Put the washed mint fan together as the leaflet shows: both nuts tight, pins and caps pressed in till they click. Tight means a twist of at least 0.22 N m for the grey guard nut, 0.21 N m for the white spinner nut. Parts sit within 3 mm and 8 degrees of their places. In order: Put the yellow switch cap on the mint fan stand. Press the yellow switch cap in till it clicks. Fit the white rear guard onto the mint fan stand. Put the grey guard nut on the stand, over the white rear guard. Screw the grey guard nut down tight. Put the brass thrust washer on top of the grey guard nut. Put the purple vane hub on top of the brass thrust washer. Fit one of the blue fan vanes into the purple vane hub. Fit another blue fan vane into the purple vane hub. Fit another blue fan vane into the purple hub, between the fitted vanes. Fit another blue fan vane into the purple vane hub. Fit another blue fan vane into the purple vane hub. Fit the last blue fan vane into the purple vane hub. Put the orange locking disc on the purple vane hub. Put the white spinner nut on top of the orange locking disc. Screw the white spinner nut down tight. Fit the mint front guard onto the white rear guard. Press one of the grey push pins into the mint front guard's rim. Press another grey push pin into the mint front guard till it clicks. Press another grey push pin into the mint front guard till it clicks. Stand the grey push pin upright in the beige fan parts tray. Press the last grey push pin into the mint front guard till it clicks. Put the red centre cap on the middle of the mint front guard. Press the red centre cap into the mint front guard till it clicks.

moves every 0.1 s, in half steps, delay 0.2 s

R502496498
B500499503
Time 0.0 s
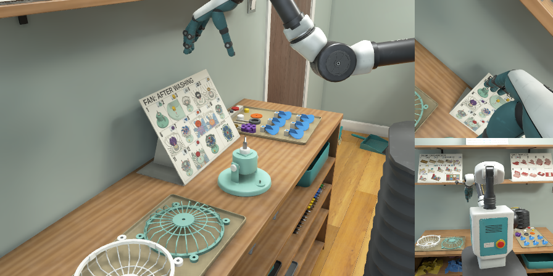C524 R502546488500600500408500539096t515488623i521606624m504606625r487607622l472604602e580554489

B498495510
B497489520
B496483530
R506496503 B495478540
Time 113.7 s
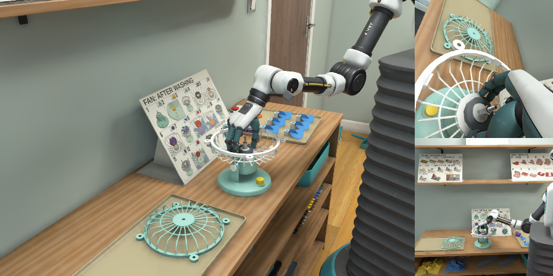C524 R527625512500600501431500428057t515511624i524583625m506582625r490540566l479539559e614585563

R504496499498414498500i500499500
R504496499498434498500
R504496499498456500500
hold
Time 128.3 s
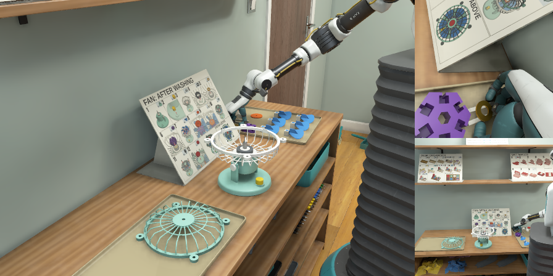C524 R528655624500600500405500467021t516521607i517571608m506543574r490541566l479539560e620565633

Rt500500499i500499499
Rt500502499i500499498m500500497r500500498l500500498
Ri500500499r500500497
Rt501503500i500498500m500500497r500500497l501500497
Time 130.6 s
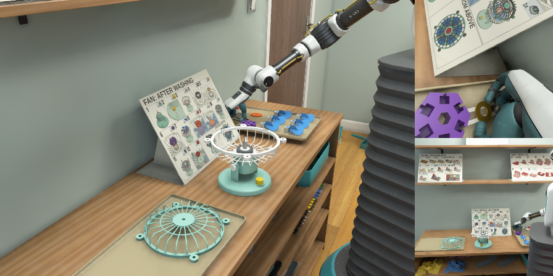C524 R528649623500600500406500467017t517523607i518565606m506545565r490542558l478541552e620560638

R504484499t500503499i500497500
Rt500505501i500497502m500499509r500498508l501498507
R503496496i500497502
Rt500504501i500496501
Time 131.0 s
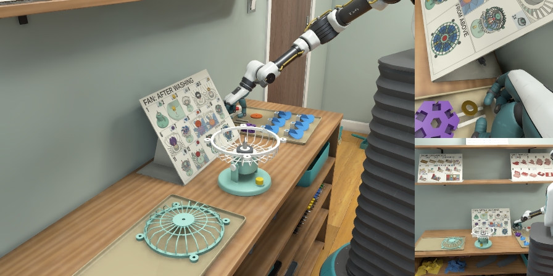C524 R528645623500600500405500467010t517528606i518562608m506544570r490541563l479539556e620557640

Rt501504500i501495500
Rt501504500i501495500m500500501
Rt500504500i500495500
Rt500504500i501495500
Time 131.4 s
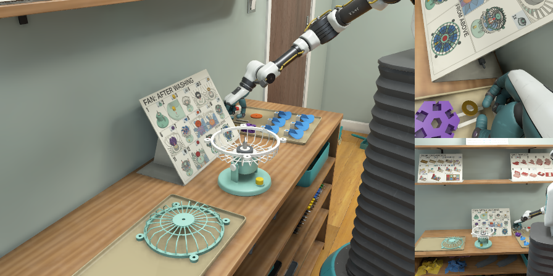C524 R528645623500600500405500467002t518533607i519556608m506544574r490540566l479539559e620557640

Rt500504499i501496499
Rt500503499
R502490498t500503500
R502480498t500503500
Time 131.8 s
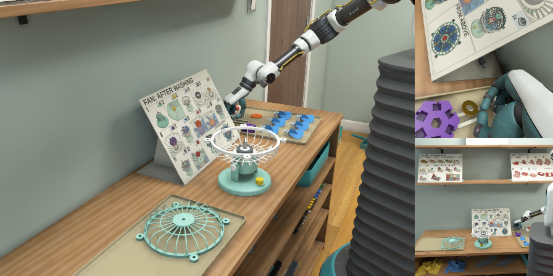C524 R528645623500600500405500467000t518537606i520552608m506544574r490540566l479539559e620557640

R502470498t500504500
R503468496t500505500
R503472494t500504497i500496498m500500499
R503484496t502511492i502488492m500500497r500500497l500501498
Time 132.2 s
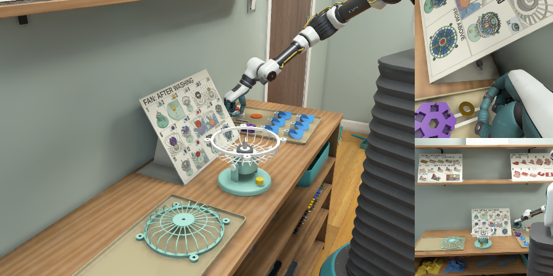C524 R528640623500600500405500467000t517541607i520552608m506544574r490540566l479539559e619551643

Rt503518486i504481486l501500497
Rt504521485i505481485m500500497r500500497l501500497
Rm500500497r500500497l501500497
Rt503517489i504484489l500500499
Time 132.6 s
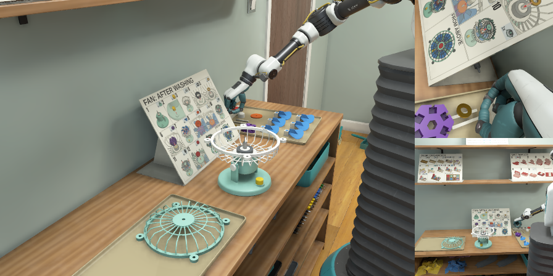C524 R528640623500600500405500467000t518541606i519550607m506544570r490540562l479539556e619549644

Rt503512499i500494504m500500499l500501499
Rt499491515i496519518m500500502r500500501l500500501
Rt498463518i494542517r500500502l500500502
Rt494448510i496549507r500500504
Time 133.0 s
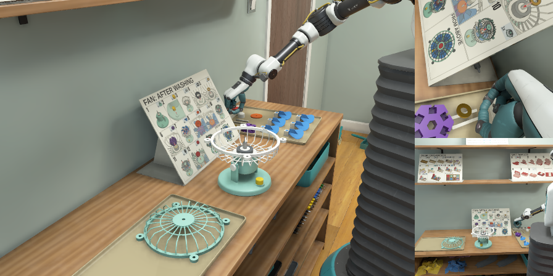C524 R528640623500600500405500467000t518541613i517554617m507544569r490540561l479539555e619549644

Rt498460501i499533498m500500502r500500504l500500502
Ri502515497m500500503r500500502l500500502
Rt502493499r500500501
Ri501502500l500500502
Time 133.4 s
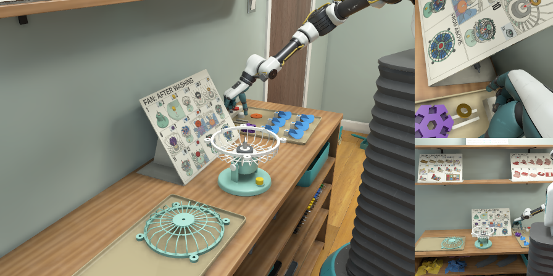C524 R528640623500600500405500467069t514489623i515604624m507544573r490540565l479539558e619549644

Rl500500501
hold
Rt500510502i500488502
Rt500516502
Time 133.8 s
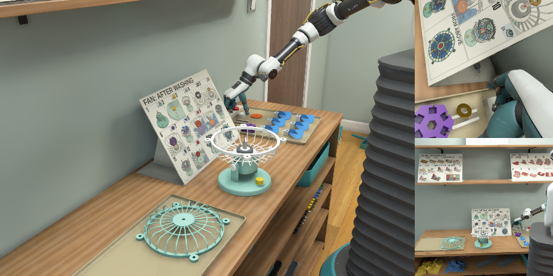C524 R528640623500600500405500467071t515488623i515605624m507544574r490540566l479539559e619549644

Rt500514501i500486501
R503496496500498500500t500510500i500489500
Rt500509499i500490499
R503496496500496500500t500510500i500490500
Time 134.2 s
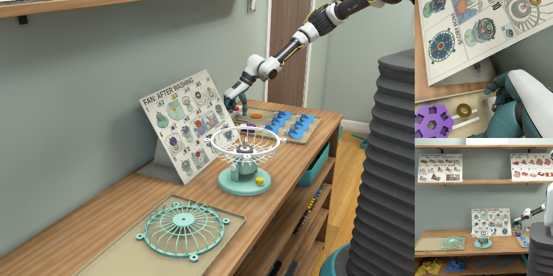C524 R528640623500600500406500467046t516505625i515588626m507544574r490540566l479539559e618549644

R503496496500496500500t500511500i500488500
R503498496502494500500t500510500i500488500
R503498496502492500500t500509500i500488500
R503500494500490500500t499509500i500488500
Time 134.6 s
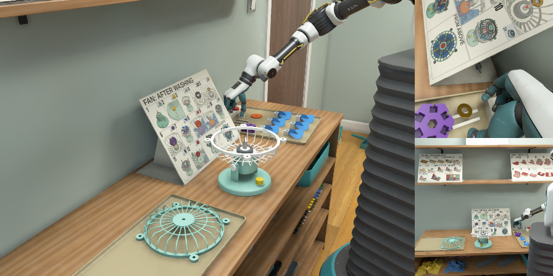C524 R528640623500600500407500464026t516517625i515573626m507544574r490540566l479539559e618549644

R503498496500490500500t500510500i500494500
R503500496500490500500t500508500i500496500
R503500496500488500500t501509498i502489497m500500499r500500499l500500499
R505502495500486500500t500503500i500497500m500500501r499500500l501500500
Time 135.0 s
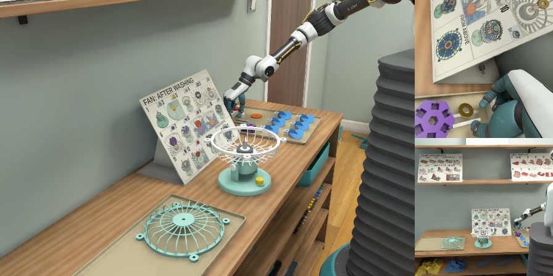C524 R528641623500600500410500456009t515530625i515562626m507544574r490540566l479539559e617549643

R505502495500484500500t500508498i501492498m499500500
R503502494500484500500t501518493i502484493m500500497r500501498l500501498
R501500494502484500500t499499501i499504501m500500501r500500501l500500501
R503502494502484498500t499494502m500500501r500500501l500500501
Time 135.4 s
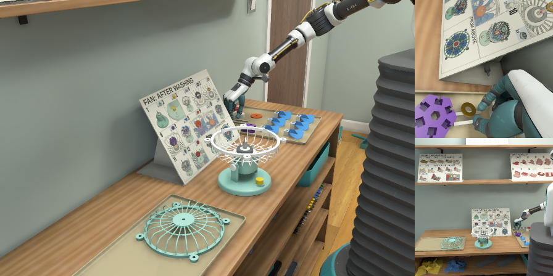C524 R528642623500600500415499448000t516539622i517551623m506544573r490540565l479539559e615549642

R503502496500484498500m500500502
R503502494500484500500
R503500494500484500500i500501500
R503500496500486500500
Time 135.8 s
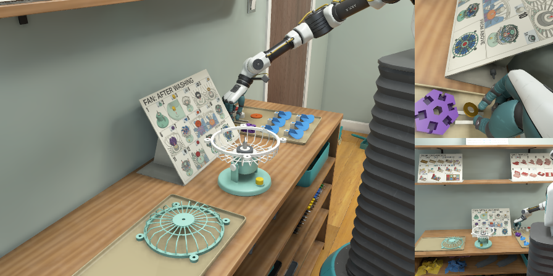C524 R528643622500600500422500437003t515534624i515560626m506544574r490540566l479539560e614551640

R503500496500488500500
R503500496500490500500
R503498496500492500500
R503498496
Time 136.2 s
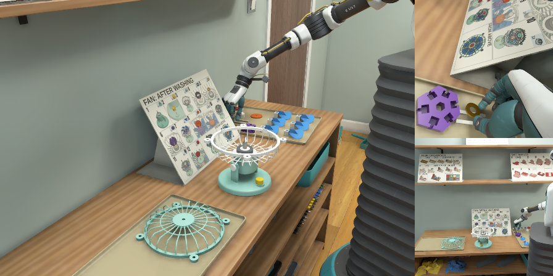C524 R528644622500600500428500430004t515534624i516560625m506544574r490540566l479539560e612553638

R502498498500498500500
hold
hold
hold
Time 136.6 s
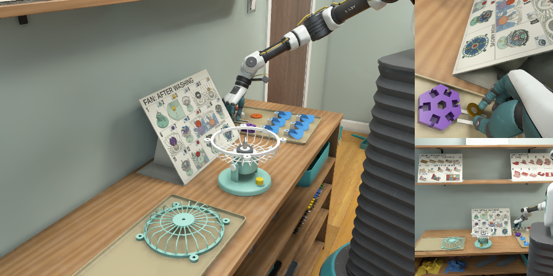C524 R528645622500600500429500429004t515534624i516560625m506544574r490540566l479539560e612553637

R500506498502500500500
R500518498
R503520496
R501512496
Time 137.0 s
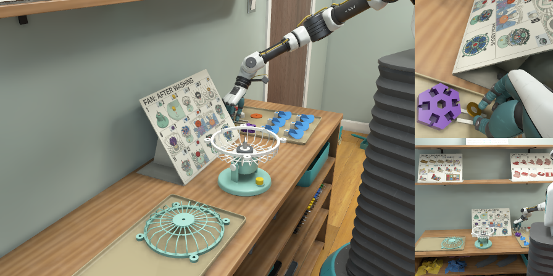C524 R528647622500600500429500429004t515534624i516560625m506544574r490540566l479539560e612556636

R501506496
R503506496
hold
hold
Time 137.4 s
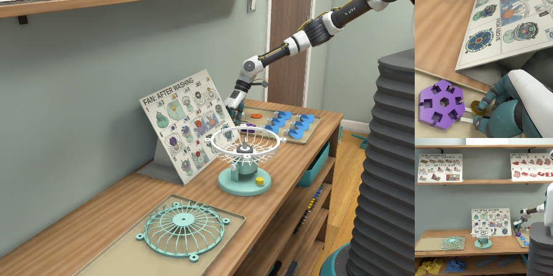C524 R528649622500600500429500429004t515533624i516560625m506544574r490540566l479539560e612559633

hold
R503500496505500495500t501499501
R501500496510500490500
R499500494513500486500
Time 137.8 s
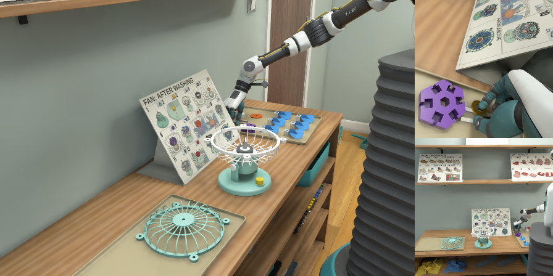C524 R528649622502600503430503429003t515534624i516560625m506544574r490540566l479539560e611559633

R501498494512500488500
R501498496507500493500t501498500
hold
Rt500499500
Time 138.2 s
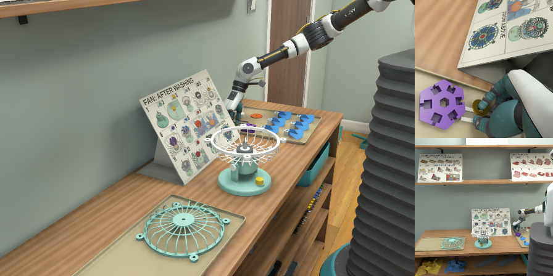C524 R528650622509599509430513430004t515533625i516560625m506544574r490540566l479539560e610561630

R502494498502500500500t499500500
hold
hold
Rt500506500i500495500
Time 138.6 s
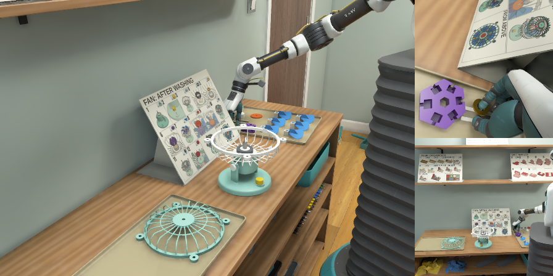C524 R528650622509599510430513430005t515532625i516560625m506544574r490540566l479539560e610562629

hold
Rt500503500i501495500
Rt500504499i500497499
Rt501508497i502492497m500500498r500500498l500500498
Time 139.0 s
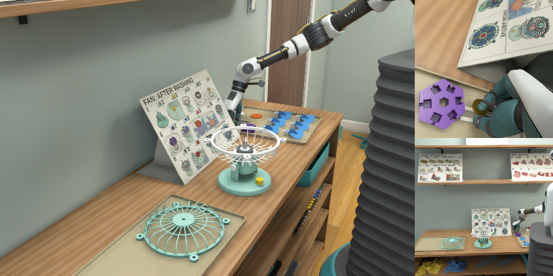C524 R528650622509599510430513430000t515536625i516557626m506544574r490540566l479539560e610561630

Rt501511496i502489496m500500497r500500497l501500497
Rm500500497r500500497
Rm500500497r500500497l501501497
Rt501506498i501494498m500500497r500500497
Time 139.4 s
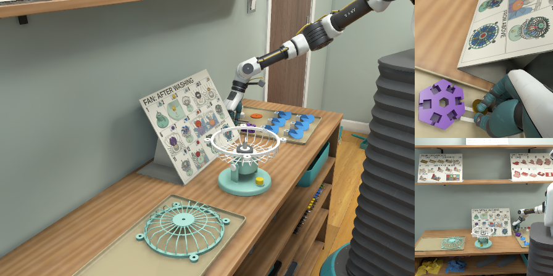C524 R528650622509599510430513430000t515538624i517555625m506544572r490540563l479539557e610561630

Rm500500497r500500497l500500498
Rm500500497r500501498l500500498
hold
hold
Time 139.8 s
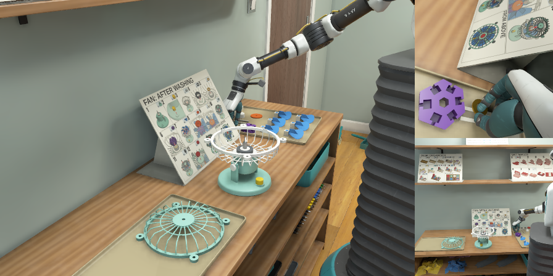C524 R528650622509599510430513430000t515541623i517554625m506544567r490541560l479540554e610561630

R504494499t500504499i501493498m500500499r500501499l500501500
R504490499t500505498i501492497m500500498r500501498l500501499
R504486499t500506498m500500497l500501498
R502486498t501505499m500501498r500501498
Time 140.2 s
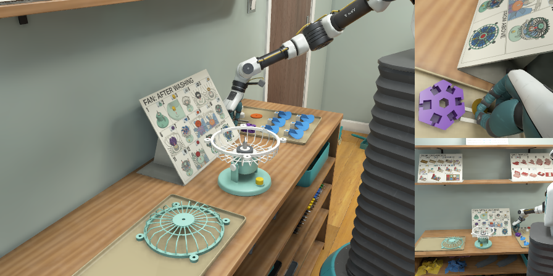C524 R528649622509599510430513430000t515542623i517553625m507544566r490542558l478541553e610561630

R502490498t501506498m500501498
Rt500501501i500499501m500499510r500498509l501498508
hold
Ri500497500
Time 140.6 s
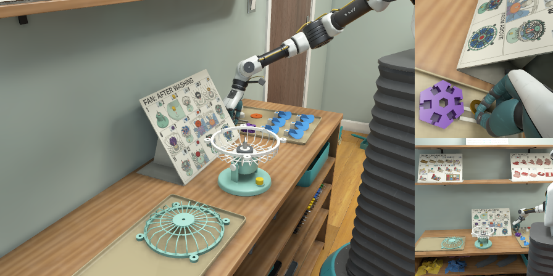C524 R528648622509599510430513430000t515541624i516553626m507543570r490540562l479540556e610560631

R501494496500500498500t500500499i500498499
R499494496505500495500t500498500i500500499
R497492495510500492500t500496500i499504500
R499494496508502491500t500494500i499507500
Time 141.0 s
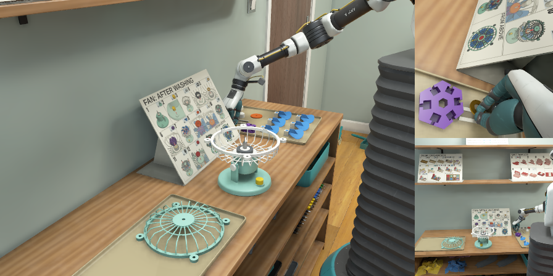C524 R528648622511599511430515430000t515540624i516553625m507543574r490540566l479539560e610560630

Rt500495500
R502500498
R504502499
R505504497
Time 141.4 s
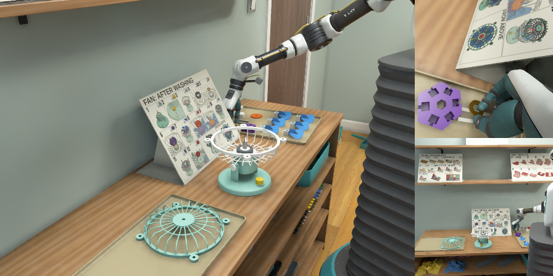C524 R527648622515598514431520431002t515534624i516559625m507543574r490540566l479539560e608562628

R502504498
R502502498
R502500498
R503498496
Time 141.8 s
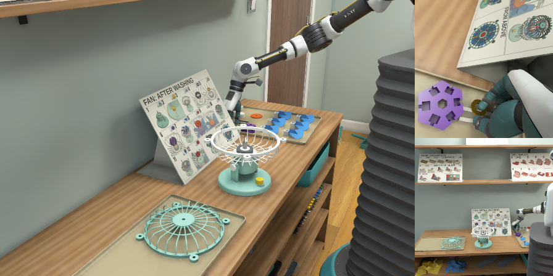C524 R528649622515598514430520431003t515534624i516559625m507543574r490540566l479539560e608563627

hold
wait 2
Rt500505500i500496500
hold
Ri500495500
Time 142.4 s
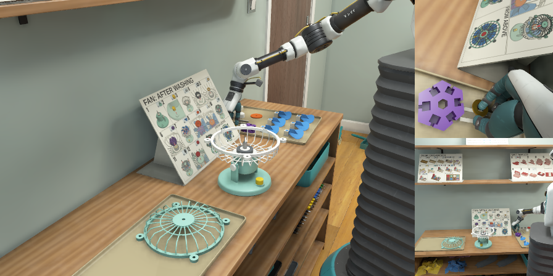C524 R528650621515598514431520431000t515536624i516558626m507543574r490540566l479539560e608563626

Rt501500500i500498500
Rt501505498i501494498m500500499r500500499l500500499
Rt501510497i502490496m500500497r500500497l500500497
R502496498t501510497i502490496
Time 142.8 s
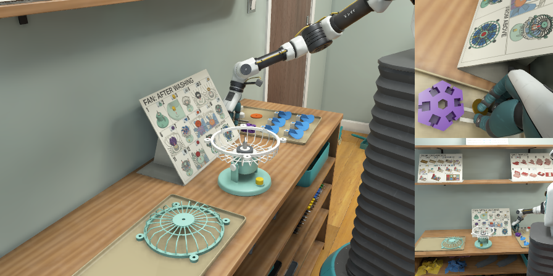C524 R528650621514598514431520431000t516540623i516554625m507543574r490540566l479539559e608563626

Rt500508498m500500497r500500497l501500497
Rt500503499i501495498m500500497r500500497
R502496498t499500501i499503501m500500503r500500503l500500503
Rt500498500i499500500
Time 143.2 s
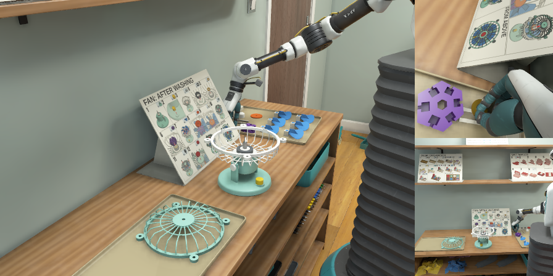C524 R527650621514598514431520431000t516542623i517553625m507544570r490540562l479539556e608563626

Rt500503499i500495499m500500502r500500502l500500502
Rt500506498i501493498m500500497r500500497l500500497
Ri501493497l501500497
Rt501506498m500500497r500500497
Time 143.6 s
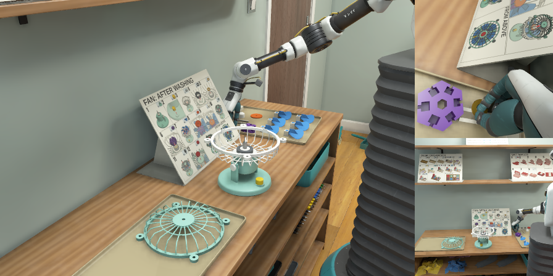C524 R527650621515598514431520431000t515542623i516553625m507543571r490540563l479539557e608563626

Rt501504499i501495498m500500497r500500497l501501498
Rt501503499i501496499m500500497l500500498
Rm500500497r500501498l500500498
Rm500501498l500501499
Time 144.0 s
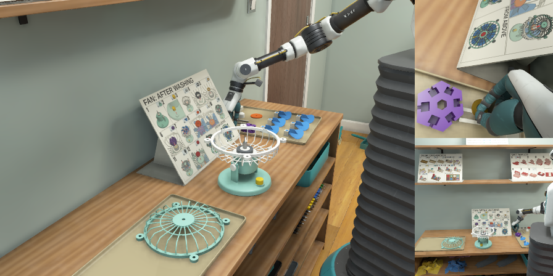C524 R527650621515598514431520431000t515542623i517553625m507544568r491540560l479540555e608563626

Rr499501499l500501499
Ri500495498r499501499
Rt500504499
Rm500500499r500501499
Rt500506498i501493498r500501499l500501499
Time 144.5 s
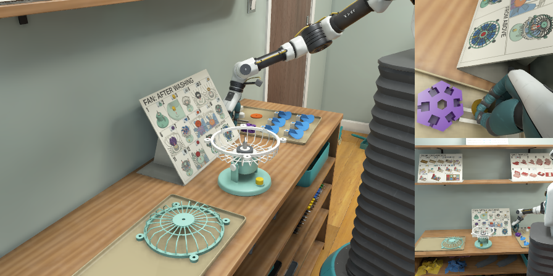C524 R527650621515598514431520431000t515542623i516553625m507544566r490541559l479541553e608563626

Rt501507497i501492497m500500498r500501498l500501498
Rt501508497i502491497
Rt501503499i501496498
R504496499l500500501
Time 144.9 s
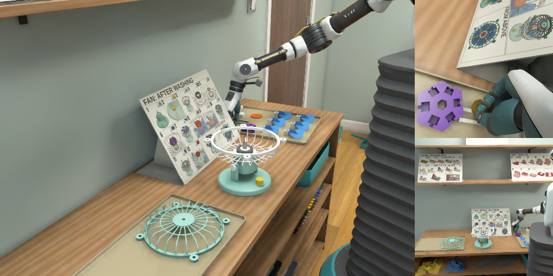C524 R527650621515598514431520431000t515543623i517553625m507545564r490542557l478542552e608563626

R506494499m500500501r500500501
R506494501l501499501
R506494503t501504499i501493498
R507494507t501506498i501492497r500500499l500500499
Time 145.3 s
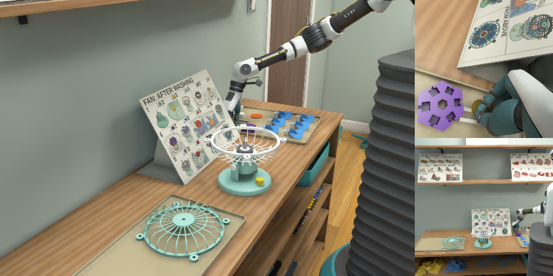C524 R528649621515598514431520431000t515542623i517554625m507545565r490542557l478542552e608563627

R508496510t500507498i501490497m500500499r500501499
R508498510t500506498
R509498508t501507497
R509498508502500500500t501509497i502490496
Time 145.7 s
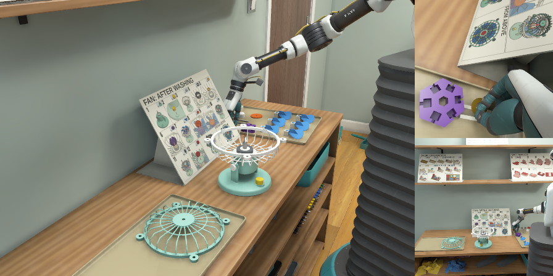C524 R529649623514598514431520431000t515543623i516553625m507545564r490543557l478541552e609562628

R509498508t501509496i502488495
R507500507t501509497m500500499r500500499
R507498507
R505494505
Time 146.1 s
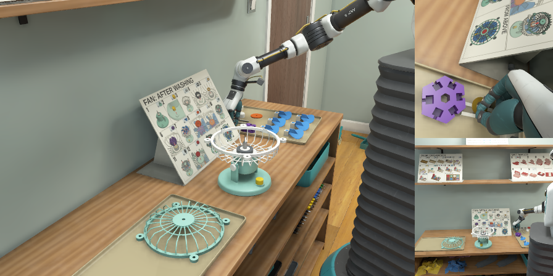C524 R529649624514598514431520431000t515544623i516554625m507545564r490543557l478541552e609561629

R506490503l500501499
R504484501500504502500
R506478501497508506500t501508497i502489496
R507472503491518513500t501507497i501490496l501500501
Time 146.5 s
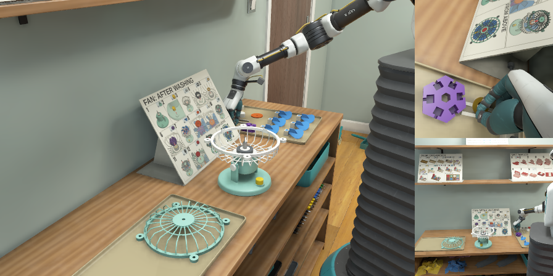C524 R530648625514598514430520432000t515543623i516553625m507545563r490543556l478542551e610560631

R509470506486524518500t502508497i502489496
R511468508484528519500t502510496
R511470506486528518500i502489496
R508480500490518510500l500500499
